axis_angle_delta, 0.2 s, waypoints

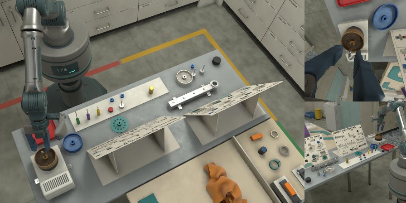R 712 -131 190, 33 -7 -94, 21 98 0, 34. Base. Camera 1268 51 1444, -46 22 -86, 28 96 9

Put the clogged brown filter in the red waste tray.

position: 1.4 -0.4 -3.3; rotation: 0.32 -0.95 -0.05 0.1
